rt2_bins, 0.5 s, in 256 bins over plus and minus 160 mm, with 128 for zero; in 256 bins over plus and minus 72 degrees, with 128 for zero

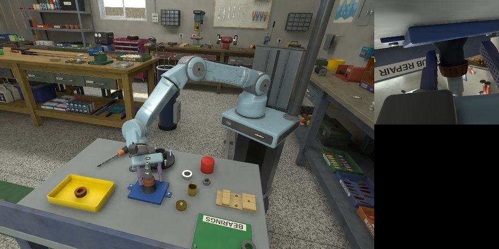R 777 28 33, 38 73 -57, -89 45 -2, 55. Camera 1024 470 505, -63 -63 -46, -72 70 3

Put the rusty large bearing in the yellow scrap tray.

0 127 129 127 128 128 128 136
